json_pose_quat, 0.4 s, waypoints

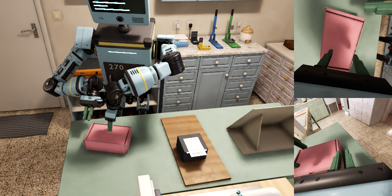R 470 -134 110, 85 -3 -52, -5 -100 -3, 14. L 509 15 121, -3 -13 -99, -100 2 3, 63. Base. Camera 1316 277 870, -81 -9 -57, -12 99 2
{"right": {"position": [0.470, -0.134, 0.110], "rotation": [0.002, -0.871, 0.032, -0.491], "gripper": 0.014}, "left": {"position": [0.509, 0.015, 0.121], "rotation": [0.059, 0.701, -0.710, 0.036], "gripper": 0.063}, "base": [0.000, 0.000, 0.000]}

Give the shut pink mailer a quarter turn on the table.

{"right": {"position": [0.456, -0.111, 0.106], "rotation": [0.002, -0.966, 0.013, -0.260], "gripper": 0.009}, "left": {"position": [0.545, 0.014, 0.166], "rotation": [0.095, 0.698, -0.704, 0.090], "gripper": 0.049}}
